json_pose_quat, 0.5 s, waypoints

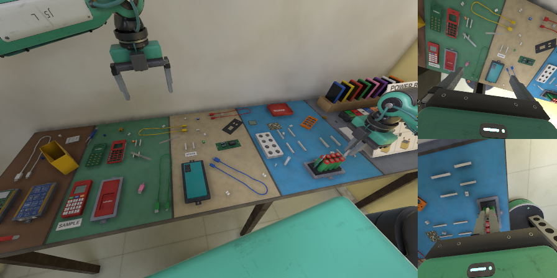R 305 -642 106, 0 0 -100, -99 14 0, 9. L 578 -4 319, 0 0 -100, 0 -100 0, 110. Base. Camera 129 -29 559, 65 -23 -73, -33 -94 0
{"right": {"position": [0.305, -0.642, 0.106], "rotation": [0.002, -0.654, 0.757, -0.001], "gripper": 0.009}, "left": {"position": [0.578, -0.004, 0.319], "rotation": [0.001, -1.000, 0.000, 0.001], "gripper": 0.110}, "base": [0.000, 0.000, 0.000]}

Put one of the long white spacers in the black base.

{"right": {"position": [0.306, -0.641, 0.064], "rotation": [0.003, -0.654, 0.756, -0.002], "gripper": 0.000}, "left": {"position": [0.578, -0.004, 0.320]}}
